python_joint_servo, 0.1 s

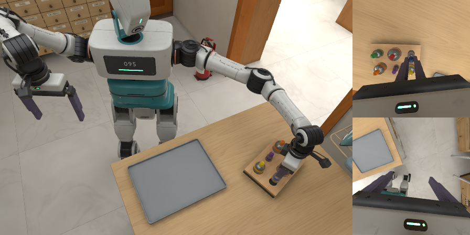R joints 145 28 -118 79 135 -102 44, 439 -179 1230, 0 0 -100, 0 -100 0, 128. L joints 85 65 -72 51 -100 99 -140, 478 611 967, 0 0 -100, 82 -57 0, 18. Torso joints 363. Base. Camera 918 208 1871, -61 -2 -80, -4 100 1
right.servo_j([2.528, 0.486, -2.055, 1.380, 2.362, -1.778, 0.768])
right.gripper.move(0.128)
left.servo_j([1.484, 1.140, -1.257, 0.898, -1.749, 1.730, -2.445])
left.gripper.move(0.018)
torso.move(0.363)
base.move(0.000, 0.000, 0.000)

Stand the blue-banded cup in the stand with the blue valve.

left.servo_j([1.452, 1.144, -1.259, 0.905, -1.738, 1.700, -2.441])
left.gripper.move(0.000)
